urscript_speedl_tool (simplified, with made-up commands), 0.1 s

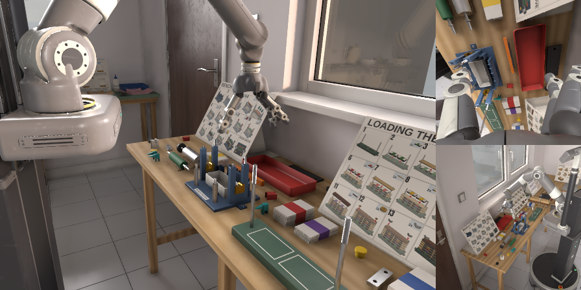R 107 270 1006, 2 100 2, 96 -2 27, 152, tips 0 -93 176, 30 123 159, 0 90 178, -30 125 157. Base. Camera 463, 0 32 95, 100 -2 0

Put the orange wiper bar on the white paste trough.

speedl(in_tool([-0.004, 0.008, 0.001, 0.01, 0.02, -1.12]), a=5)
rq_move(0)
set_thumb([0.000, 0.000, 0.000])
set_index([0.000, 0.000, 0.000])
set_middle([0.000, 0.000, 0.000])
set_ring([0.000, 0.000, 0.000])
set_base([0.000, 0.000, 0.00])
